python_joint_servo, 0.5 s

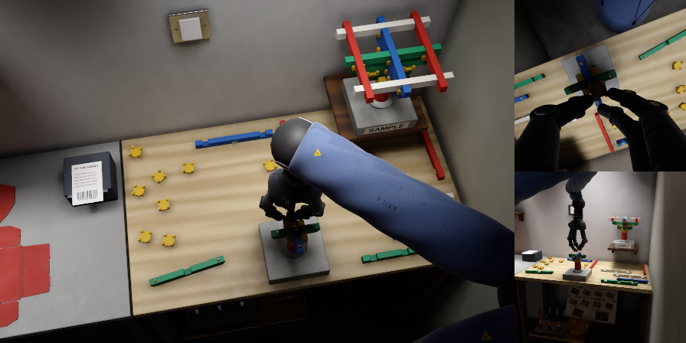R joints 128 38 -122 118 -67 22 73, 674 -188 192, 0 5 -100, -6 100 5, 14, tips 0 -23 176, 15 21 178, -15 6 177. Torso joints 574. Base. Camera 169 -286 1343, 44 15 -88, 30 -95 -1
arm.servo_j([2.232, 0.666, -2.137, 2.064, -1.167, 0.390, 1.277])
arm.gripper.move(0.014)
arm.move_thumb(0.000, -0.023, 0.176)
arm.move_index(0.015, 0.021, 0.178)
arm.move_middle(-0.015, 0.006, 0.177)
torso.move(0.574)
base.move(0.000, 0.000, 0.000)

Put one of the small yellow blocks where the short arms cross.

arm.servo_j([2.237, 0.681, -2.156, 2.069, -1.171, 0.387, 1.203])
arm.gripper.move(0.000)
arm.move_thumb(0.000, -0.019, 0.175)
arm.move_index(0.015, 0.014, 0.176)
